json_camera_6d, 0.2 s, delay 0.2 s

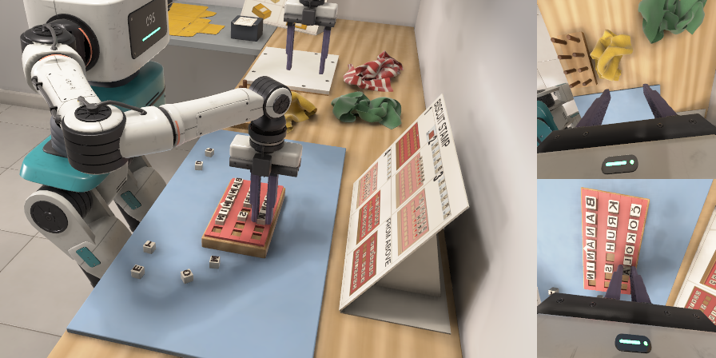R -13 74 991, -6 84 55, 98 16 -14, 17. L 99 -301 1310, -5 83 55, 98 16 -15, 77. Base. Camera 664, 5 -84 -55
{"right": {"position": [-0.013, 0.074, 0.991], "rotation": [0.207, -0.525, 0.826, 0.977, 0.159, -0.144], "gripper": 0.017}, "left": {"position": [0.099, -0.301, 1.310], "rotation": [0.207, -0.528, 0.823, 0.977, 0.156, -0.146], "gripper": 0.077}, "base": [0.000, 0.000, 0.000]}

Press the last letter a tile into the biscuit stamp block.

{"right": {"position": [-0.013, 0.087, 0.999], "rotation": [0.207, -0.524, 0.826, 0.977, 0.159, -0.144], "gripper": 0.000}, "left": {"position": [0.099, -0.301, 1.310], "rotation": [0.208, -0.529, 0.823, 0.977, 0.156, -0.146], "gripper": 0.077}, "base": [0.000, 0.000, 0.000]}
